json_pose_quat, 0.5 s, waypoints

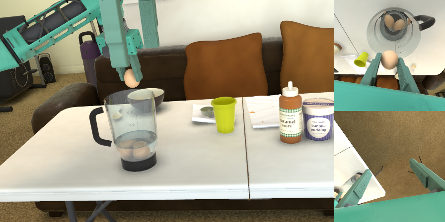R 470 77 427, 0 0 -100, 0 -100 0, 104. L 239 528 247, 5 25 -97, -98 17 0, 40. Base. Camera 698 -428 530, -34 88 -34, 94 32 -11
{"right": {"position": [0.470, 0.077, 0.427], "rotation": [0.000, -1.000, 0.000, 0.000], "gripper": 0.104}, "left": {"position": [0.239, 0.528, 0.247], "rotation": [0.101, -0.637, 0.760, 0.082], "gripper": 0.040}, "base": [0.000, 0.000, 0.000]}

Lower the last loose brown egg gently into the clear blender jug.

{"right": {"position": [0.471, 0.077, 0.426]}, "left": {"position": [0.239, 0.528, 0.187], "rotation": [0.096, -0.643, 0.756, 0.082], "gripper": 0.038}, "base": [0.000, 0.000, 0.001]}
